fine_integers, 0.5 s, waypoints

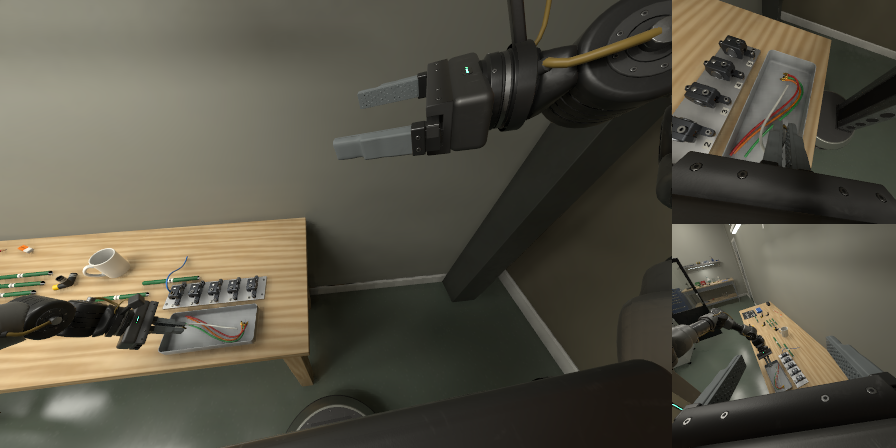R 387 -81 1526, 41 86 -29, 91 -41 7, 110. L 428 403 948, 3 -68 -73, -100 -5 0, 6. Base. Head -9 47. Camera 129 -13 1632, 68 -11 -73, -16 -99 0
38741,-8127,152607,-17617,-12048,-13672,11000,42787,40303,94834,18345,-17444,7220,611,0,0,0,-1595,8139

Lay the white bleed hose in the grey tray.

38755,-8136,152599,-17610,-12048,-13669,11000,42854,41815,88881,18208,-17562,7166,0,15,3,-2,-1595,8139
